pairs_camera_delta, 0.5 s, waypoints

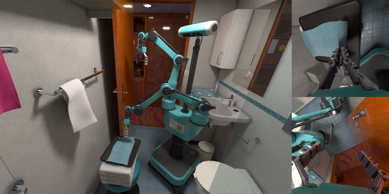R -44 -333 1216, -3 92 40, -69 -31 66, 116. L -189 372 1155, -8 100 -4, 9 4 99, 3. Camera 1479, 3 -92 -40

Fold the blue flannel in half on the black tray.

R: position x=+0 y=+0 z=+0 rotation rx=+0.0 ry=+0.0 rz=+0.1 | L: position x=-11 y=-18 z=-120 rotation rx=+13.0 ry=+2.6 rz=+1.3 grip=-3
